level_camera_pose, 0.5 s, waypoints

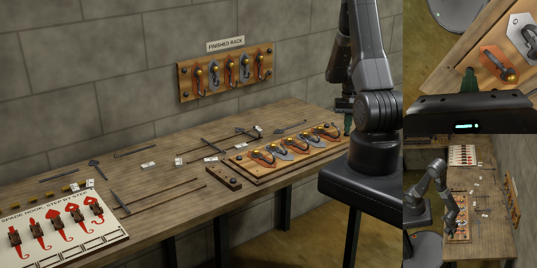R 537 722 1493, 0 100 0, -99 0 17, 0. Base. Camera 1572, -2 43 90, 100 5 0
R634680623500600500401500517000 B500500500

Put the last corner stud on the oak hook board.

R618660612500600500401500517036
